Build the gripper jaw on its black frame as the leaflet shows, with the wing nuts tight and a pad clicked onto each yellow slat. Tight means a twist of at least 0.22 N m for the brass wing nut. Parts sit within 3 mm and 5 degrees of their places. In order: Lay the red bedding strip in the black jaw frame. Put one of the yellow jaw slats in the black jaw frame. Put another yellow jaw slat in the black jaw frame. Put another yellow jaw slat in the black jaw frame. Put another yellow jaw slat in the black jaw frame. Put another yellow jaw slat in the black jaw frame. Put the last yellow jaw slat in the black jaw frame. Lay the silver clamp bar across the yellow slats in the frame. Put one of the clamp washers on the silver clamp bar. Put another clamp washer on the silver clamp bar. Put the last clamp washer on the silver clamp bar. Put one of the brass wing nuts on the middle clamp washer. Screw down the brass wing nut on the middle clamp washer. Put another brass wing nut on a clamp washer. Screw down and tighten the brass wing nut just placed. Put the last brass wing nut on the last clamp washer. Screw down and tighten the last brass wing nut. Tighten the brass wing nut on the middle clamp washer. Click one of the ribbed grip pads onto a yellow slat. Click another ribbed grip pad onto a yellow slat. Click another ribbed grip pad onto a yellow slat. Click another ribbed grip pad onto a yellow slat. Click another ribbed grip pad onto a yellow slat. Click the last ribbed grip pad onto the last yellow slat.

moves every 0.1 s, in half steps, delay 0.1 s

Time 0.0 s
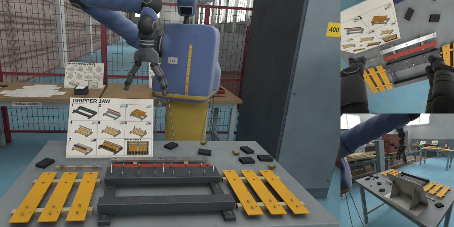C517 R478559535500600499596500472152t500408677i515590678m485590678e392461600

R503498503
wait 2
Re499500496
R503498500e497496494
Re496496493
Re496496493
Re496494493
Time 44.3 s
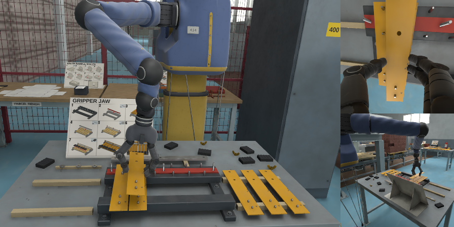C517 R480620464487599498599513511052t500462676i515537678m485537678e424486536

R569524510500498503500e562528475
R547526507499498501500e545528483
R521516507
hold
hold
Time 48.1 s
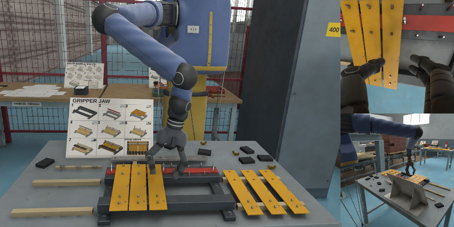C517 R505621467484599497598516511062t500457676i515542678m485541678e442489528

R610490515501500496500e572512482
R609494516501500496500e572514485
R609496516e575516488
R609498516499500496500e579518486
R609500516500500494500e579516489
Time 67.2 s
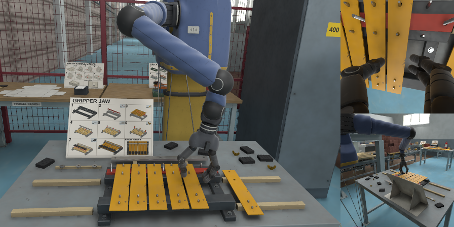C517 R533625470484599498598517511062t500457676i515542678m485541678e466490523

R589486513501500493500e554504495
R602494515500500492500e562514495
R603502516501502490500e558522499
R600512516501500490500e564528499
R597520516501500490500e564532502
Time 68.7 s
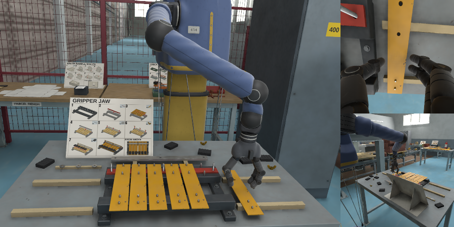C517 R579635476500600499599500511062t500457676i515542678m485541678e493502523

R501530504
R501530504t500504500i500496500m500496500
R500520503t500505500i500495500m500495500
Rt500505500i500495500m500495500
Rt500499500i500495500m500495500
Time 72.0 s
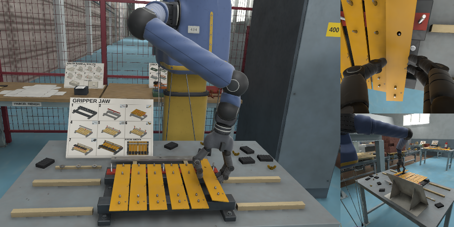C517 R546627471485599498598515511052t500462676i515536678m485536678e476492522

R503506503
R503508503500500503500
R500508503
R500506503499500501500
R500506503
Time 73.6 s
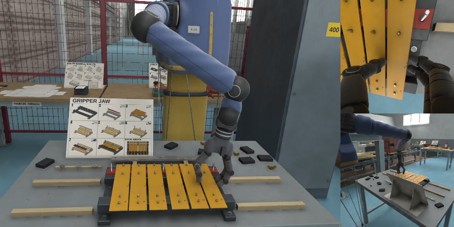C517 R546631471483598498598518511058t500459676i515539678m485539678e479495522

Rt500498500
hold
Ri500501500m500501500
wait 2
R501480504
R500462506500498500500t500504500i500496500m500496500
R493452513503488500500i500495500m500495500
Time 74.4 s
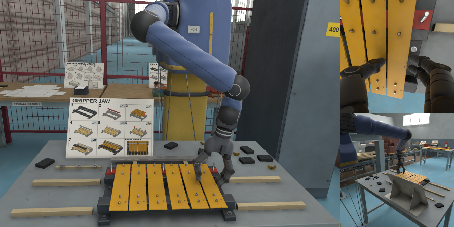C517 R546629471483598497598517511062t500457676i515542678m485542678e479494522

R480454525504476499500t500504500i500495500m500495500
R470462541506468497500t500504500i500495500m500495500
R463474551509466497500t500504500i500495500m500495500e445474504
R460482553509466497500t500504500e446478505
R459488555509464497500t500502500e443484508
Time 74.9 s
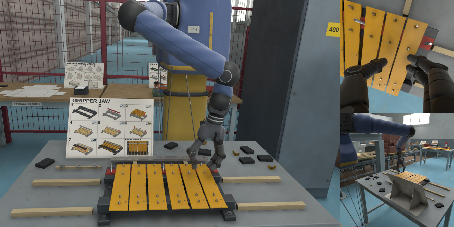C517 R539620481485599498592515536049t500463676i515534678m485534678e467485522

R459492555507464496500t500508499i500494499m500494499e441484511
R459496558507464496500t500502500i500498500m500498500
R459498558507466496500t500506499i500495499m500495499
R459500558506466497500t500498501i500502501m500502501
R459500555506464497500m500503500
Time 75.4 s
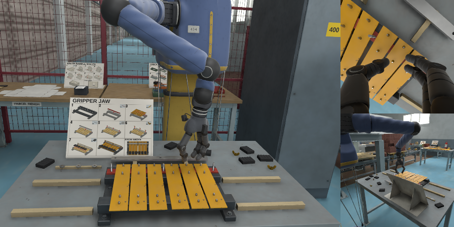C517 R528619495489599499576509565038t500469676i515529678m485529678e450481525

R459502555507464496500
R459504555507464496500i500502500e443494519
R459504558504464496500t500499500e450490518
R459506558504466496500e448498521
R460508556504466496500e445506524
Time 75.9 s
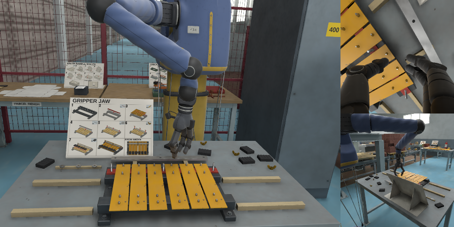C517 R516621510493600500550504587044t500466677i515533678m485533678e435478530

R459510555504464496500e448502524
R459512555504464496500
R460514553504464496500
R460518553504464496500
R463524553503466494500
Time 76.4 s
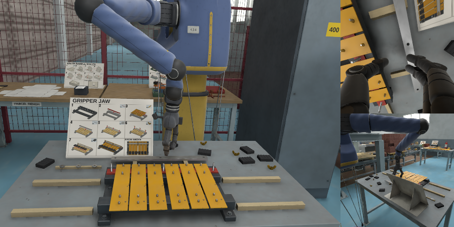C517 R505625524496600501518499598044t500466677i515533678m485533678e422478536

R464528549501466496500e439542538
R471532539501468496500e449544534
R479534530501472496500e469530522
R493520516500484497500e486516511
hold
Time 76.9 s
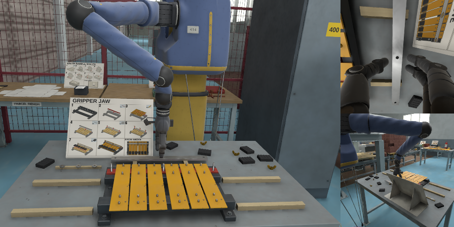C517 R497633535499600502489498599044t500466677i515533678m485533678e410486544

R503498503
hold
hold
hold
hold
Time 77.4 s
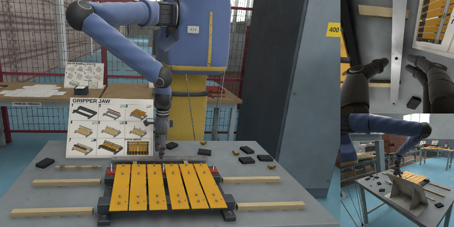C517 R497634535500600502489498599044t500466677i515533678m485533678e410487544

R500498500
hold
hold
hold
R503510503
R503524503
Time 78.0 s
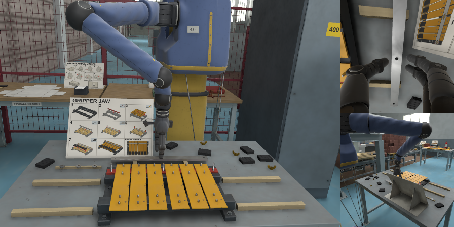C517 R497634534500600502489498599044t500466677i515533678m485533678e409487544

R503534503
R501536501t500505500i500495500m500496500
R500524503i500494500
R501508501t500505500m500496500
Rt500505500i500494500m500496500
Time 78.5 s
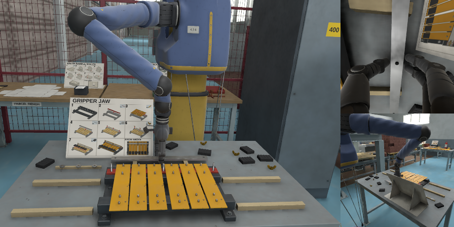C517 R497642534499600502489497599036t500470677i515528678m485530678e411492544

Rt500505500i500494500m500496500
Rt500505500i500494500m500496500
Rt500500499i500499500m500496501
Rm500496500
Rt500503499i500497499m500500499
Rt500515496i500488496m500493497
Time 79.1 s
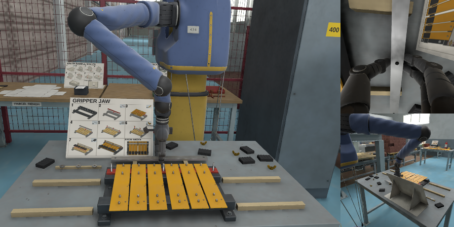C517 R497642534500600502489498599029t500473677i515524679m485525678e411492544

Rt500526490i500480493m500484494
R500496503t500533485i500473489m500477491
R500490503m500477491
R501484504t500531486
R503478503
R503472500
R503464497
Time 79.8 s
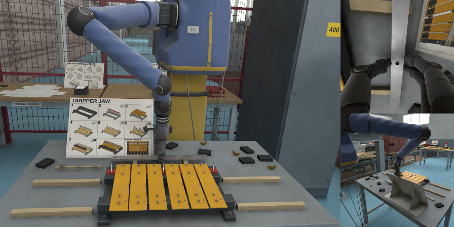C517 R497641535500600502489498599025t500476676i515523678m485524677e411492544

R503450492e494466500
R506442477
R507444465501500501500
R509450455
R509454449
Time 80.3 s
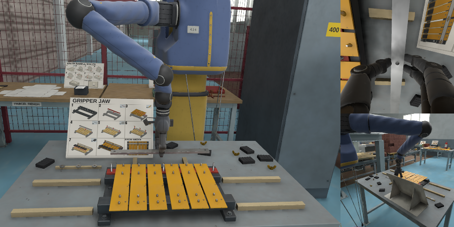C517 R498630529499600503489497599025t500476676i515523678m485524677e410485543

R509460446
R506464446501500501500
R507466445e517480489
R510468442e517482489
R509474441500500500500e523492486
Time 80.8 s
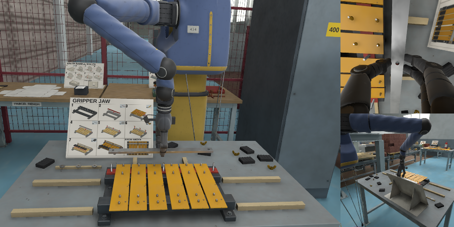C517 R499622513499600504489496599025t500476676i515523678m485524677e414479541

R509478441e521492487
R509480441
R507486442
R506496449
R506504460500502500500
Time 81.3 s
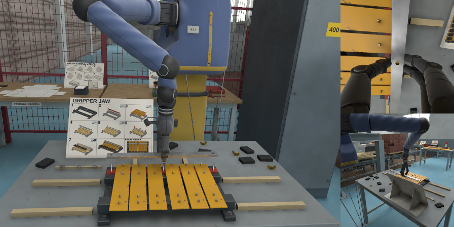C517 R501620497499600504489496599025t500476676i515523678m485524677e420477537

R506502480e520504489
hold
R503490503
hold
hold
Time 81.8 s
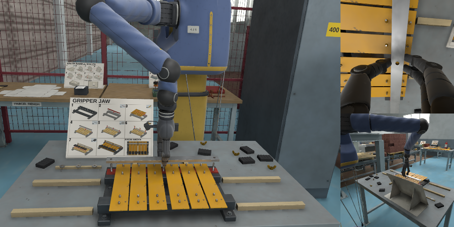C517 R502622493499600505490495599025t500476676i515523678m485524677e423478536

R501492501497500500500
R501494501496500501500
R501498504494500503500
R501502504494500500500
R501504504
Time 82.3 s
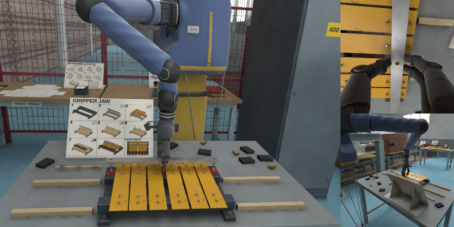C517 R502623493499600502490498599025t500476676i515523678m485524677e423478536

R500502503497500500500
R503500503
R503502503
R503504503
R501506504
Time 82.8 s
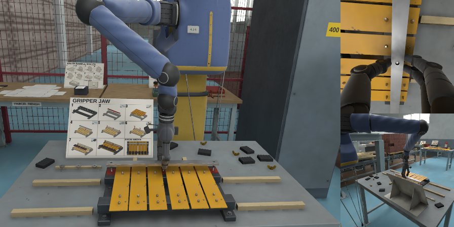C517 R502627493499600500490500599025t500476676i515523678m485524677e423480536

R501508501
R501508501
R501502501
R501494504
hold
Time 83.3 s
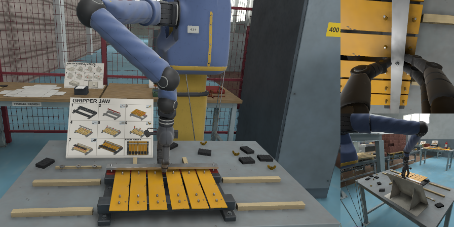C517 R502630493499600500490500599025t500476676i515523678m485524677e424483535

hold
Rt500528488i500476491m500479492
Rt500523491i500480493m500483494
Rt500517494i500485495m500487496
Rt500514495i500487496m500490497
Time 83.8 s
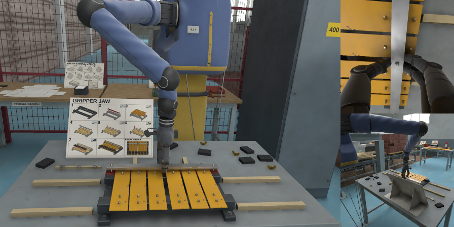C517 R502630493499600500490500599026t500475677i515523678m485524677e424483535

Rt500512496i500489497m500492498
Rt500510497i500491498m500494498
R501500501t500507498i500494498m500496499
Rt500501500i500498500m500499500
R500506503t500497501i500502500m500502501
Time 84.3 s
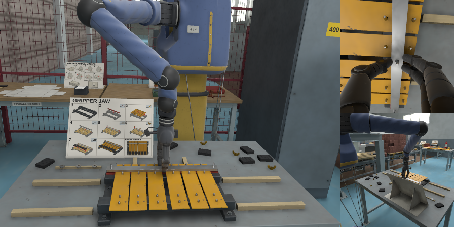C517 R502629493499600500490500599024t500476676i515522678m485522677e424483536

Rt500496500i500503500m500504500
Rt500495500i500504500m500505500
Rt500495500i500504500m500505500
hold
Rt500498500i500504500m500503500
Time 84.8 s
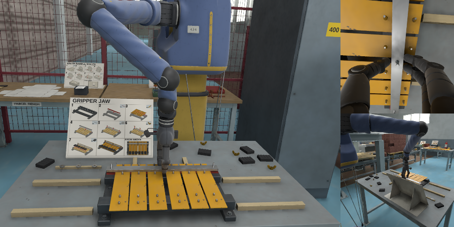C517 R502630492499600500490500599034t500470677i515526678m485527677e424483535

Ri500504501m500503501
Ri500504501
Ri500504501
hold
Rm500503500
Ri500503501
hold
R501496504
R501482504
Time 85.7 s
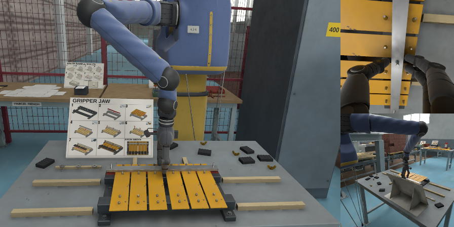C517 R502630492499600500490500599039t500469677i515529678m485531677e424483535

R499464504t500504500i500497501m500498501
R486452506i500495500m500496501
R466452511e467472515
R440464519i500497499m500499500e449472528
R416478526t500501500m500497500
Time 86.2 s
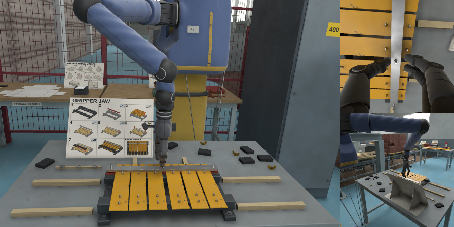C517 R498622494499600500490500599033t500472677i515527679m485529678e419478538

R404490528
R402500529503500500500
R402504529
R405508529e427516558
R405512529e427526566
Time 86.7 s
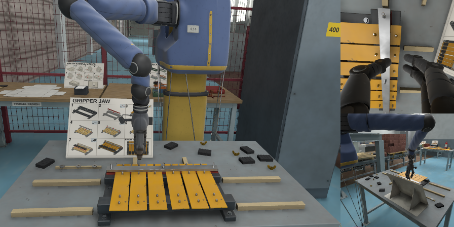C517 R473620501499600501490499599030t500473677i515525678m485526678e399475551

R405512529
R406514528
R406526531
R406524528500500500500
R408528526
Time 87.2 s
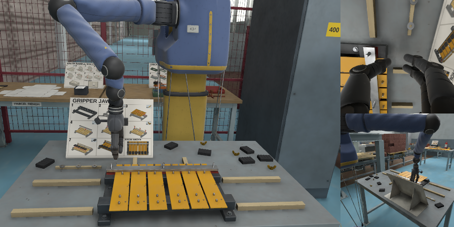C517 R447625508499600501490499599030t500473677i515525678m485526678e381479568

R415534525e466512545
R423540525500500500500e476510532
R445540518e481522527
R466536511e487534521
R486520508e494524511
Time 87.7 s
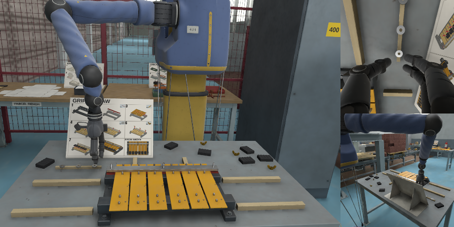C517 R426635514500600502490498599030t500473677i515525678m485526678e372483580

hold
hold
hold
R501496501
hold
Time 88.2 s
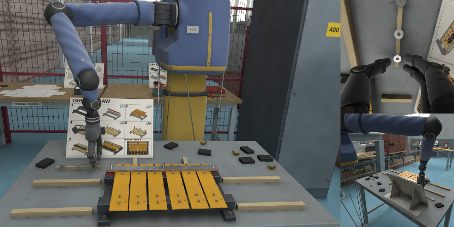C517 R424638515500600502490498599030t500473677i515525678m485526678e371486582

hold
R503496500
hold
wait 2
R500506503
R500516503
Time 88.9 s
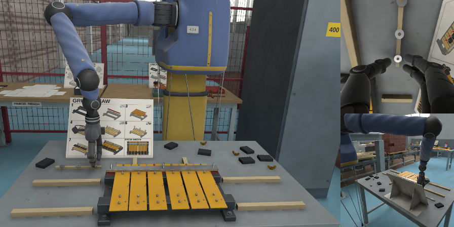C517 R424638514500600502490498599030t500473677i515525678m485526678e372486582

R500524503
R501526501t500504500i500496500m500495500
R503518503t500505500i500495500m500494500
Rt500505500i500495500m500494500
R500498503t500505500i500495500m500494500
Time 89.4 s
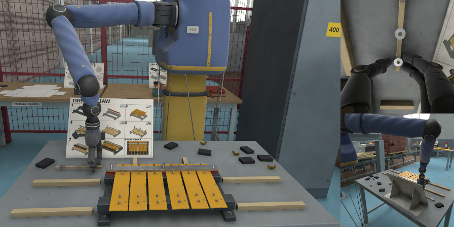C517 R424645514500600502490498599024t500476677i515523678m485522678e373488579

Rt500505500i500495500m500494500
Rt500505500i500495500m500494500
Rt500501500i500499500m500498499
Rt500503498i500498499m500496498
Rt500506497i500496498m500494497
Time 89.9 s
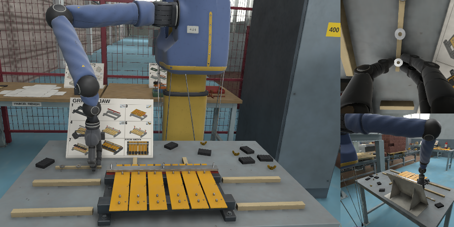C517 R424645514500600501490499599015t500480677i515518679m485518679e373488580

Rt500508496i500494497m500493497
Rt500507498i500494498
R501494501
R501482501m500493498
R503468500
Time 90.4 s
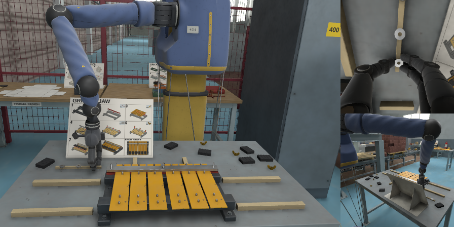C517 R424645515500600502490498599011t500483676i515517677m485517678e373489580

R510456493
R523450480
R538446462e523482466
R553442445
R563444435
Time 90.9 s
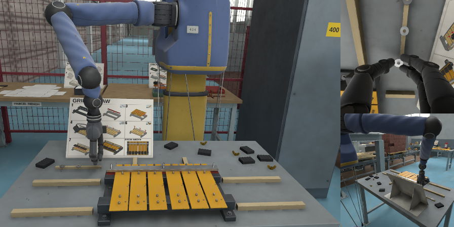C517 R428634510500600501490499599011t500483676i515516677m485516678e374485578

R565450433
R565458433
R563466435
R551486449e553498445
R536502465
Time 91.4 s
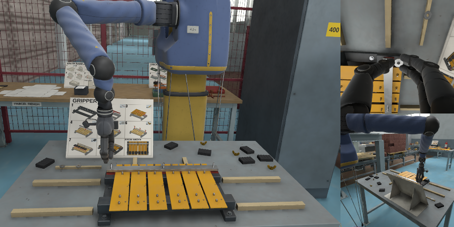C517 R444622491500600502490498599011t500483676i515516677m485516678e386482564

R519504482
hold
hold
hold
hold
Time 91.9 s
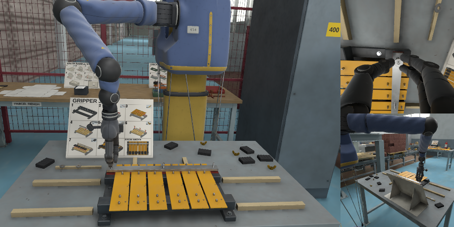C517 R449623486500600502490498599011t500483676i515516677m485516678e391482558

hold
R503498503
hold
R501496504
hold
hold
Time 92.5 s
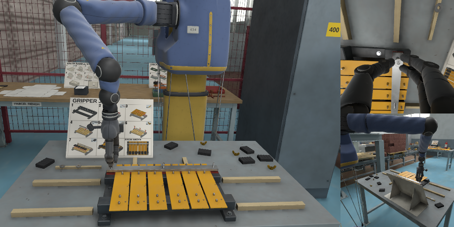C517 R449623486500600501490498599011t500483676i515516677m485516678e391482558

R501502501
R501506501
R501508501
R501508501
R501508501
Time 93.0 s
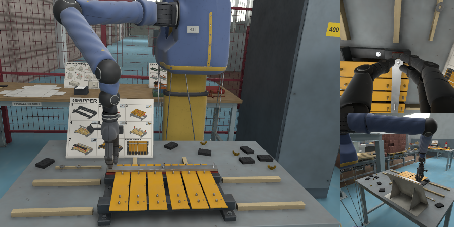C517 R449625486500600502490498599011t500483676i515516677m485516678e391483558

R503508503
R503508503
R503508503
hold
hold
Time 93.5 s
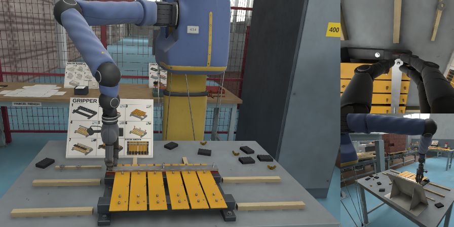C517 R449627486500600502490498599011t500482676i515516677m485516678e392484558

R501494501500500500500
R501484501501500499500
R501474501504500499500
R503472503
R503480503
